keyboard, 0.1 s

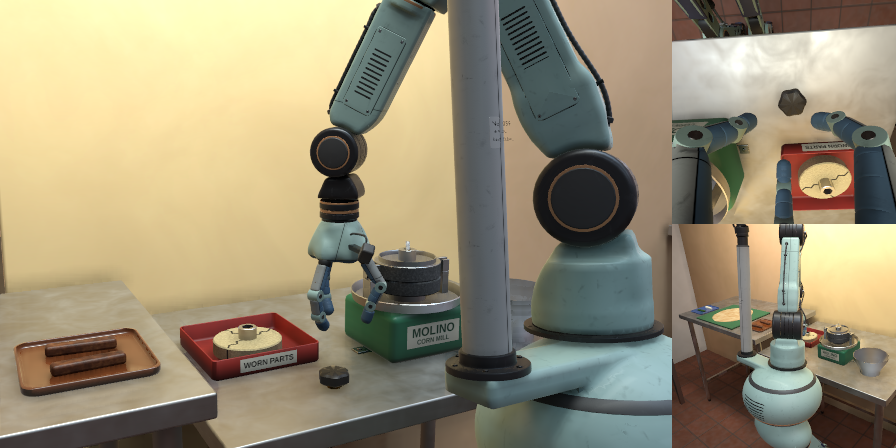R 8 319 989, 1 100 1, -100 1 9, 66, tips 0 -41 146, 36 20 147, -35 20 146. Base. Camera 1232, 0 18 98, 100 -1 0

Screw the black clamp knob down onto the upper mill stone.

> a1 f13 s3 q2 x1
